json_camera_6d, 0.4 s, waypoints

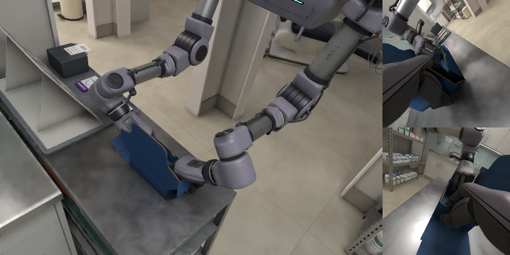R -130 66 889, 19 70 69, 72 38 -58, 0, tips 16 40 123, 21 53 125, 5 54 125, -12 43 55, -28 40 51. L -27 163 815, -36 70 62, 69 65 -32, 38, tips 15 -20 124, 23 -73 125, 5 -73 125, -11 -40 66, -27 -38 59. Base. Camera 697, 15 -72 -68
{"right": {"position": [-0.130, 0.066, 0.889], "rotation": [0.670, -0.604, 0.432, 0.719, 0.383, -0.580], "gripper": 0.000, "thumb": [0.016, 0.040, 0.123], "index": [0.021, 0.053, 0.125], "middle": [0.005, 0.054, 0.125], "ring": [-0.012, 0.043, 0.055], "little": [-0.028, 0.040, 0.051]}, "left": {"position": [-0.027, 0.163, 0.815], "rotation": [0.626, -0.310, 0.716, 0.691, 0.646, -0.325], "gripper": 0.038, "thumb": [0.015, -0.020, 0.124], "index": [0.023, -0.073, 0.125], "middle": [0.005, -0.073, 0.125], "ring": [-0.011, -0.040, 0.066], "little": [-0.027, -0.038, 0.059]}, "base": [0.000, 0.000, 0.000]}

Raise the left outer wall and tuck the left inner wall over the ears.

{"right": {"position": [-0.128, 0.070, 0.897], "rotation": [0.670, -0.617, 0.414, 0.715, 0.386, -0.582], "gripper": 0.000, "thumb": [0.017, 0.052, 0.119], "index": [0.020, 0.044, 0.123], "middle": [0.005, 0.047, 0.121], "ring": [-0.012, 0.043, 0.055], "little": [-0.028, 0.040, 0.051]}, "left": {"position": [-0.025, 0.155, 0.805], "rotation": [0.505, -0.299, 0.809, 0.695, 0.697, -0.176], "gripper": 0.036, "thumb": [0.016, -0.022, 0.125], "index": [0.023, -0.073, 0.125], "middle": [0.005, -0.073, 0.125], "ring": [-0.011, -0.040, 0.066], "little": [-0.027, -0.036, 0.060]}, "base": [0.000, 0.000, 0.000]}
